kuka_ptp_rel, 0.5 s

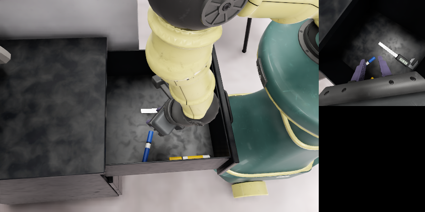R joints -18 63 1 136 39 -40 25, 415 36 159, 34 -29 -90, -66 -75 -1, 36. Torso joints 506. Camera 458 307 803, -8 -43 -90, -100 8 5

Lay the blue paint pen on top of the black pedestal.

PTP_REL {A1 8.94, A2 1.45, A3 5.27, A4 -4.38, A5 -1.12, A6 6.44, A7 6.63}
